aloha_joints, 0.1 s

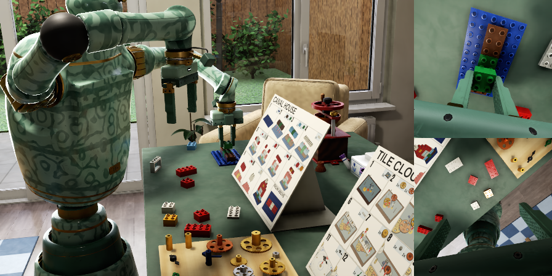R joints 131 32 -101 107 -99 107 -142, 450 -119 300, 0 0 -100, 0 -100 0, 110. L joints 100 86 -109 122 105 -87 7, 370 407 64, -1 0 -100, 83 56 -1, 30. Torso joints 254. Base. Camera 947 -1151 560, -37 89 -27, 93 38 -4
[1.754, 1.509, -1.908, 2.136, 1.826, -1.522, 0.121, 0.28, 2.284, 0.566, -1.759, 1.870, -1.724, 1.868, -2.480, 1.00, 0.254, 0.000, 0.000, 0.000]

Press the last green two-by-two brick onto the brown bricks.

[1.737, 1.528, -1.911, 2.118, 1.805, -1.503, 0.046, 0.00, 2.284, 0.566, -1.760, 1.870, -1.725, 1.869, -2.481, 1.00, 0.254, 0.000, 0.000, 0.000]
